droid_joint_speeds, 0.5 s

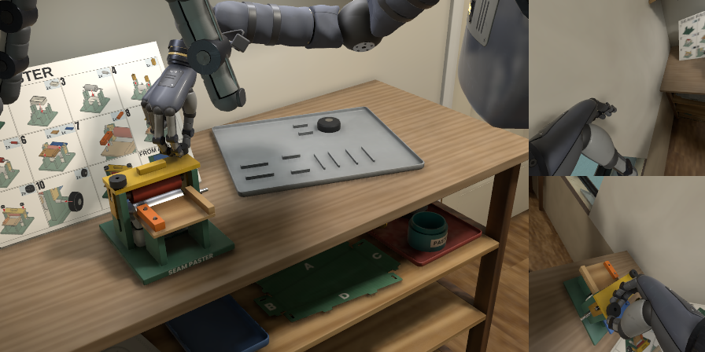R joints 38 36 -34 84 74 -74 -46, 561 -201 152, -1 0 -100, 38 93 -1, 19, tips 15 29 124, 24 63 125, 6 64 125, -9 40 62, -21 39 57. L joints 10 83 36 112 88 -101 18, 397 463 515, 0 0 -100, -100 0 0, 96, tips 15 12 123, 21 -106 124, 4 -106 125, -13 -107 122, -28 -104 102. Torso joints 811. Base. Camera 282 738 619, 12 -87 -48, -99 -12 -4

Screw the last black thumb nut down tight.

[-0.39, -0.18, 0.15, 0.64, -1.61, -0.11, 2.32, 0.95, 0.000, 0.000, 0.000, 0.000, 0.000, 0.000, 0.000, 0.000, 0.000, -0.001, 0.002, -0.008, -0.001, 0.001, -0.005, 0.00, 0.00, 0.00, 0.00, 0.00, 0.00, 0.00, 0.00, 0.000, 0.000, 0.000, 0.000, 0.000, 0.000, 0.000, 0.000, 0.000, 0.000, 0.000, 0.000, 0.000, 0.000, 0.000, 0.000, 0.000, 0.000, 0.000]
